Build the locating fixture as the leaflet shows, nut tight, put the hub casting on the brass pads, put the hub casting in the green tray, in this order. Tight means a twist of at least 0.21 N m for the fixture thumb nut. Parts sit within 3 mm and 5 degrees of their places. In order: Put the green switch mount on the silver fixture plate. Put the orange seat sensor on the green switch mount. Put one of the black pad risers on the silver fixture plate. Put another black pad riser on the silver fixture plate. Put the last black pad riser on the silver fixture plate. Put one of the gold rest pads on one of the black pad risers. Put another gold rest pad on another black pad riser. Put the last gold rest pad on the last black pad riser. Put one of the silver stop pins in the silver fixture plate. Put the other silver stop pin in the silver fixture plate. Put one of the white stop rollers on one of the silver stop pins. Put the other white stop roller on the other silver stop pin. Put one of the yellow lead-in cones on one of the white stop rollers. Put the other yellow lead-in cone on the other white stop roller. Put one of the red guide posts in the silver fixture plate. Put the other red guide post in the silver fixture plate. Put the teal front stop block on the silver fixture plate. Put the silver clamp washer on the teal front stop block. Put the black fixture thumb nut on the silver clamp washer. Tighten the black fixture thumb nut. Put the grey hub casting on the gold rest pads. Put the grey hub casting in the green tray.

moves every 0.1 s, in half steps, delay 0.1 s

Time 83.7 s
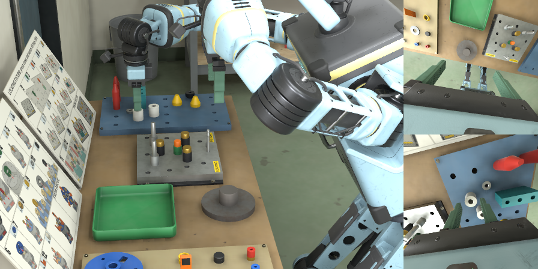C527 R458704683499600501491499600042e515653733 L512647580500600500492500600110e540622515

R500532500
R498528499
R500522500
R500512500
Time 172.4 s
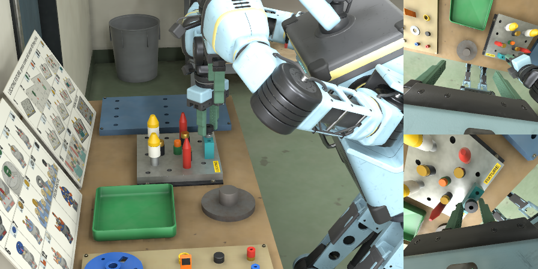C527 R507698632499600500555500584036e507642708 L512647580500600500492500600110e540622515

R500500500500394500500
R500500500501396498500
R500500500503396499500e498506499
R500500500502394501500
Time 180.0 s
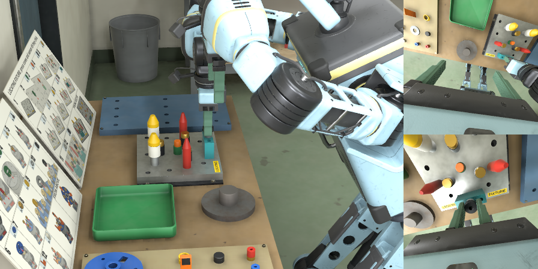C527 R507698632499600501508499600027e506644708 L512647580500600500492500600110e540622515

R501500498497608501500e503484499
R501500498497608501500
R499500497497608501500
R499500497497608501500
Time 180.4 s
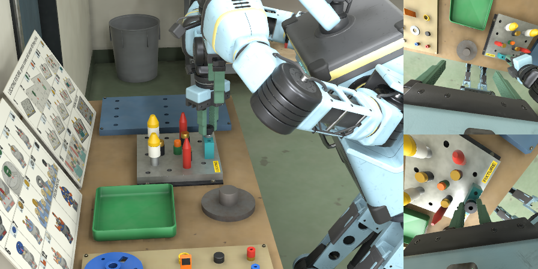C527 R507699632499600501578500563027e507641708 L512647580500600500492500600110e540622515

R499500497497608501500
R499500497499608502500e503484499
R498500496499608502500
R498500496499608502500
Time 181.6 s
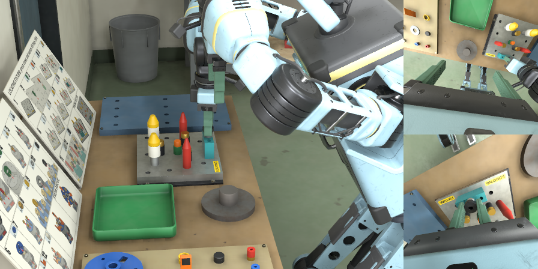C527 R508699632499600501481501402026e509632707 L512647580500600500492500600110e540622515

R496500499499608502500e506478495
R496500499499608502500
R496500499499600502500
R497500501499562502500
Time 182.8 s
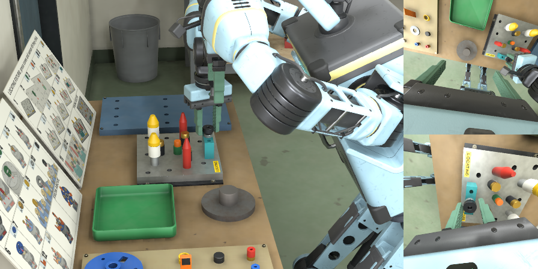C527 R507699632499600501411499455036e510627706 L512647580500600500492500600110e540622515

R500502500500398500500
R500500500502394501500
R500500500503394499500
R500500500501394498500e496514502
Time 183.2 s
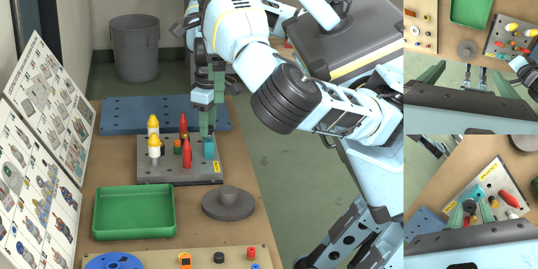C527 R507699632499600501467500406036e509631707 L512647580500600500492500600110e540622515

R500500500500394500500
R500500500500394500500
R502502501502394501500
R500500500502396501500
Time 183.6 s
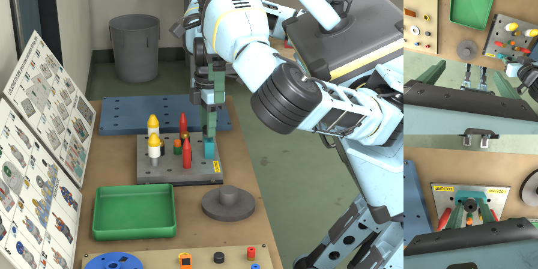C527 R507699632499600500545501411036e508635707 L512647580500600500492500600110e540622515

R500500500500396500500e498508499
R500500500501394498500
R500500500501394498500
R500500500500394500500
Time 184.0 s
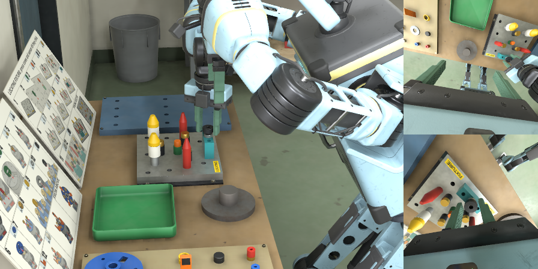C527 R507699632499600501595501469036e507637708 L512647580500600500492500600110e540622515

R500500500500394500500
R500500500502394501500e498508499
R500500500502394501500
R500500500500394500500
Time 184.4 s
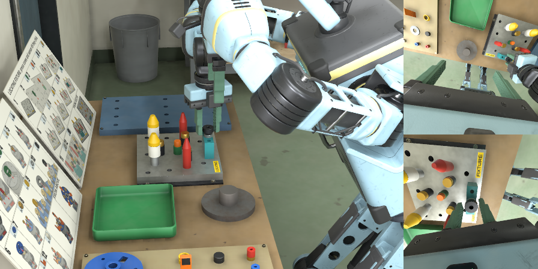C527 R507699632499600501588501547036e507641708 L512647580500600500492500600110e540622515

R500502500501396498500
R500500500503396499500e498506499
R500500500502394501500
R500500500500394500500
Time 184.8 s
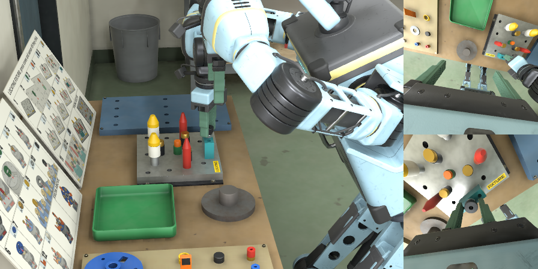C527 R507699632499600501529500596036e506643708 L512647580500600500492500600110e540622515

R500500500501394498500
R500500500500394500500e499504497
R500500500500394500500
R500500500502402501464
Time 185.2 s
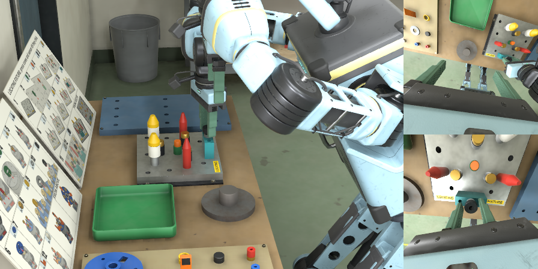C527 R507699632499600500451499587036e506646708 L511647580500600500492500600110e540622515

R500500500502436501500
R500500500500480500500
R500500500500536500500
R500500500500582500500
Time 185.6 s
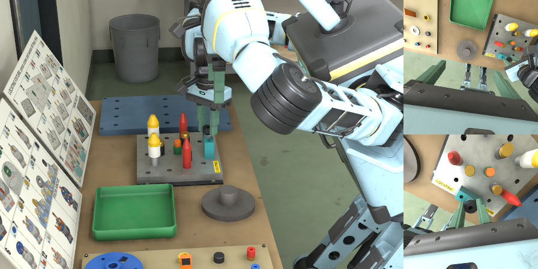C527 R507699632499600500425499566026e506647708 L512647580500600500492500600110e540622515

R500500500500600500500e502486501
R500500500500604500500
R500500500498604499500
R501500498497604501500
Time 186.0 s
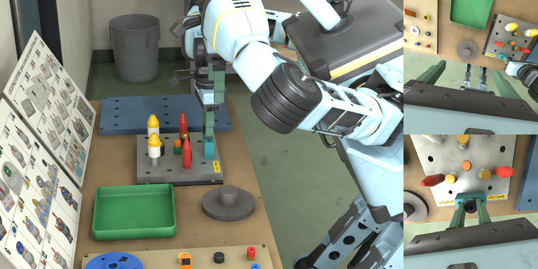C527 R507699632499600501490499599026e506645708 L512647580500600500492500600110e540622515

R501500498497604501500e503484499
R501500498497602501500
R499500497497602501500
R499500497497604501500
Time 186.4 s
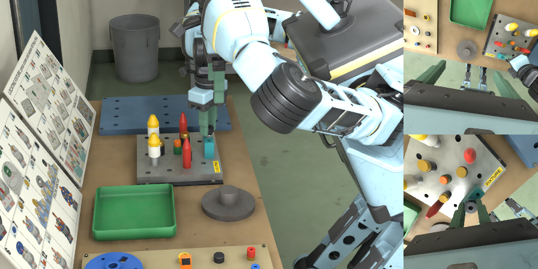C527 R507699632499600501562499578026e507642708 L512647580500600500492500600110e540622515

R499500497497604501500
R499500497499604502500e502486497
R499500497499604502500
R498500496498604503500
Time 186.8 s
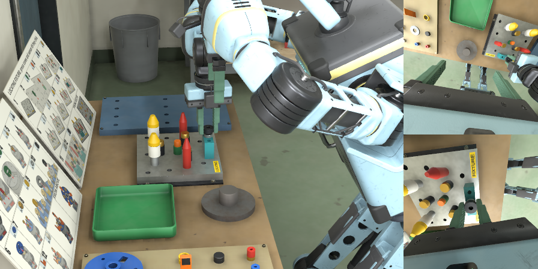C527 R508699632500600501599500511026e507640708 L512647580500600500492500600110e540622515

R498500496498604503500e503484499
R498500496498602503500
R498500496499602502500
R497500498499596502500
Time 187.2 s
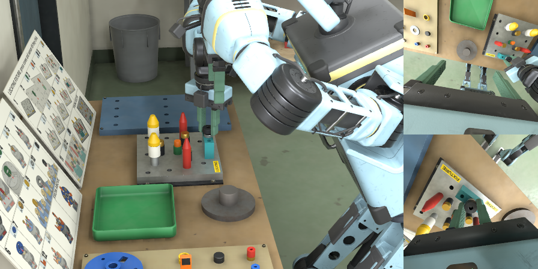C527 R508699632500600501579501439026e507638708 L512647580500600500492500600110e540622515

R497500498499562502500
hold
hold
hold
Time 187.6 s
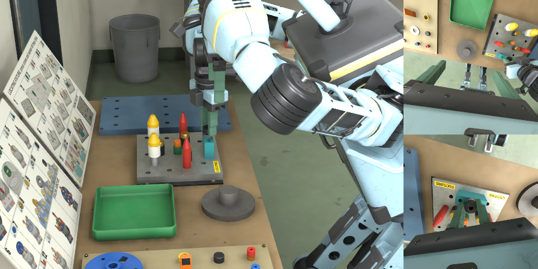C527 R508699632500600501551501414026e508636708 L512647580500600500492500600110e540622515

R497500498499514502500
R497500498499530502500e502490497
R497500498499536502500
R497500498499536502500
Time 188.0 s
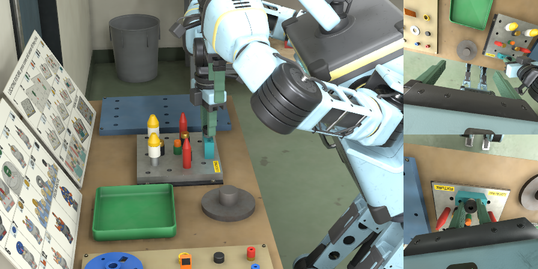C527 R508699632500600501538501408026e508636707 L512647580500600500492500600110e540622515

R497500498499534502500
R497500498499534502500
R497500498499536502500
R497500498499536502500
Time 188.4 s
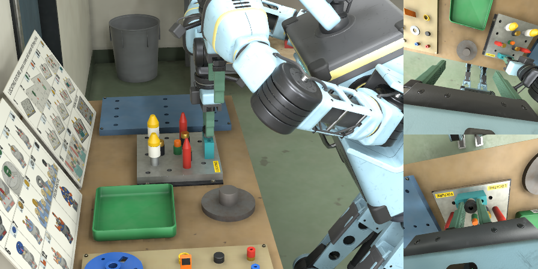C527 R508699632500600501512501401026e508634707 L512647580500600500492500600110e540622515

R497500498499536502500
R496500499499536502500
R496500499499536502500
R496500499501536503500e503486495
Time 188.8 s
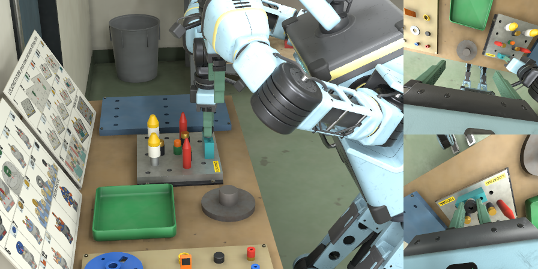C527 R508699632500600501485501401026e508634707 L512647580500600500492500600110e540622515

R496500499501536503500
R496500499499536502500
R496500499499536502500
R496500499499534502500
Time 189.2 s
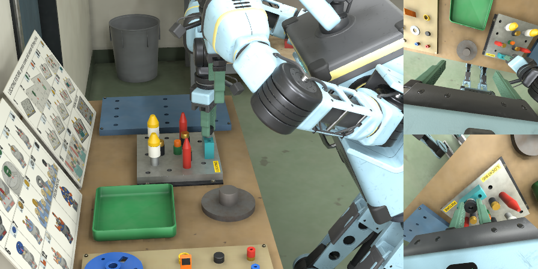C527 R508699632500600501459501409026e509632707 L512647580500600500492500600110e540622515

R496500499499526502500
R496500499499518502500
R500500500500498500500
hold
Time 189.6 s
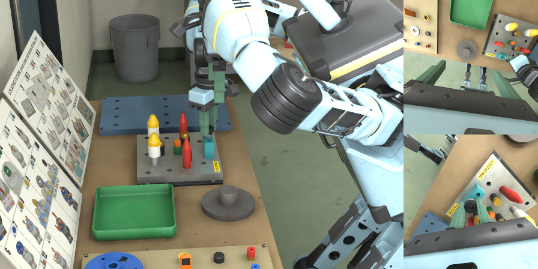C527 R508699632500600501446500416026e509631707 L512647580500600500492500600110e540622515

hold
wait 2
R498500499500508500500
R500500500500518500500
R500500500500524500500
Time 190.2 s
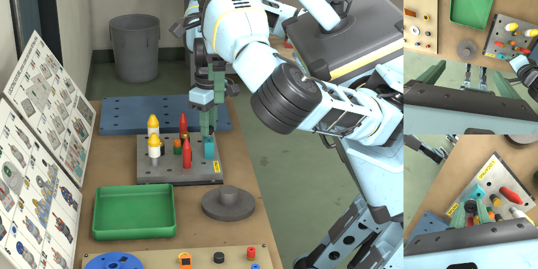C527 R508699632500600501447501415026e509631707 L512647580500600500492500600110e540622515

R500500500500524500500
R500500500500516500500
R500500500500508500500
hold
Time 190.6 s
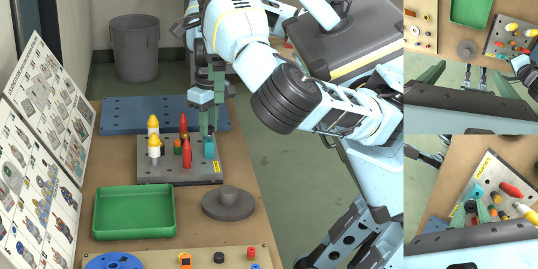C527 R508699632500600501436500423026e509630707 L512647580500600500492500600110e540622515

hold
R500500500500504500515 L503518499e507498493
R500500500500504500512 L504538498500500500491e515498486
L508560496e512512479
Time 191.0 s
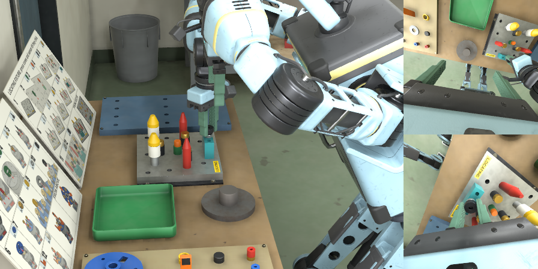C527 R508699632500600501435500424034e509630707 L512650580500600500492500600110e541622514

R500496500 L512578493500500500460
R498482499 L512592493
R499466502 L512598493500500500469
R499456512 L512598493e503542478
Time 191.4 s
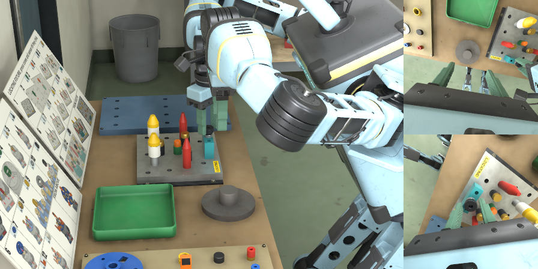C527 R508696632500600501434500425038e509630707 L514668579500600500492500600065e542628509

R500458529 L513596492e507540476
R498468557 L514596493502500501500e504548481
R495478581 L513596495e501548484
R495486596 L511590495e503544485
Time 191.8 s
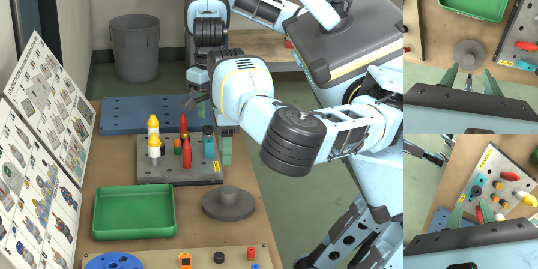C527 R507688640500600500434500425038e513626714 L517689577500600500492500600056e543637505

R497488600e543508593 L509580494e503538492
R497488600e548508589 L505560496
R497490600e554514588 L504538498
R496494601e556524582 L503520499
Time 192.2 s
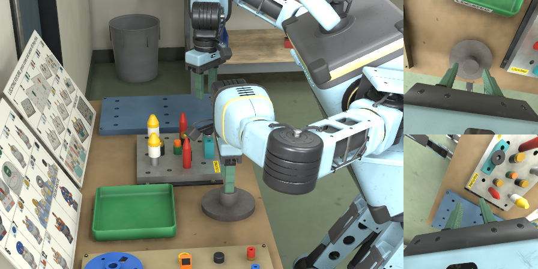C527 R506686662500600500434500425038e522628734 L519704576500600501492499600056e543645503

R496492599e561524578 L500504500
R497490593e560520565
R497492583
R497494561
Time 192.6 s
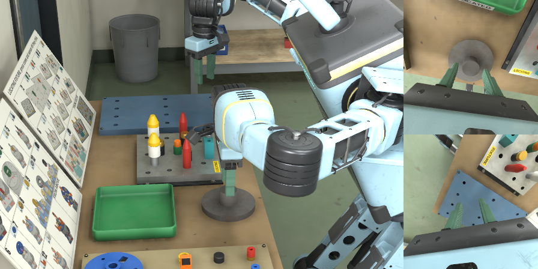C527 R506684683500600500434500425038e535633751 L519706576499600501492499600056e543647503

R497496539
R499498519
hold
R500500500
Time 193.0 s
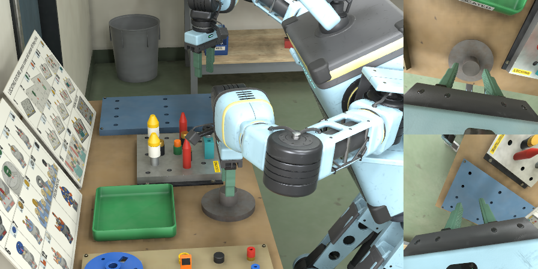C527 R506683690500600500434500425038e541636757 L519706576500600501492499600056e543647503

hold
L500502500
L502514501
L502528501
L501534503
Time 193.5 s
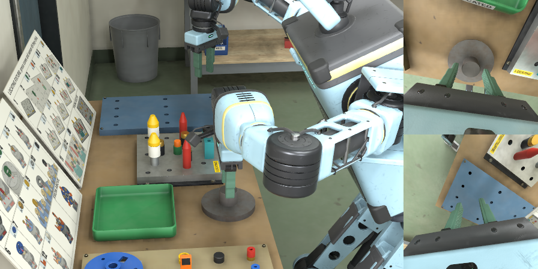C527 R506683690500600501434501425038e541636757 L519708577500600500492499600056e543647503

L499532502
L500524500
L501514498
hold
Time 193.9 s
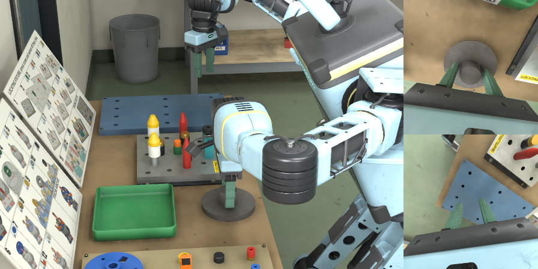C527 R506683690500600501434501425038e541636757 L519714577500600501492499600056e542651503

hold
L499500502498500499460
L499500502498500499460
L500500500500500500460
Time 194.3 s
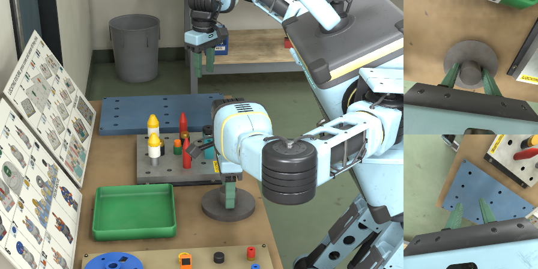C527 R506683690500600501434501425038e541636757 L519714577500600500492500600045e542651503

L500500500502500501490
L500496500500500500490
L500478500500500500490
L499456502
L489428519502500501500
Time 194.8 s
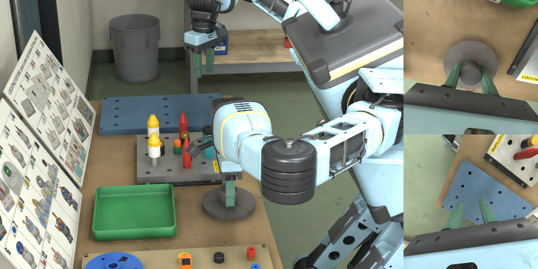C527 R505683690500600501434501425038e541636757 L519713577501600500492500600044e542651503

L480406537e477450530
L469402556e463446547
L461412568e454450563
L457426577e450460573
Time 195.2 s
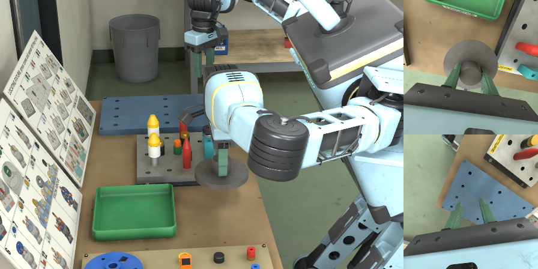C527 R506683690500600501434501425038e541636757 L514696585501600500492500600044e537643509

L454434582e454462582
L450448587e457464587
L450464592e460476591
L449474593e463484596
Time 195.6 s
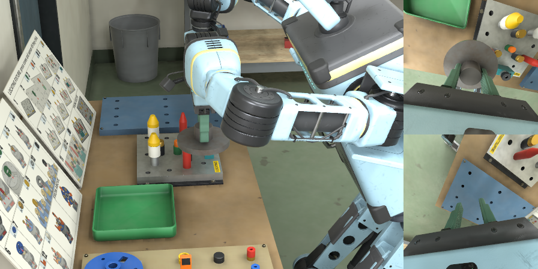C527 R506683690500600501434501425038e541636757 L504685603501600500492500600044e527635527

L447478595e468490600
L448486590e475496597
L454492582e481500591
L466500557e489506563
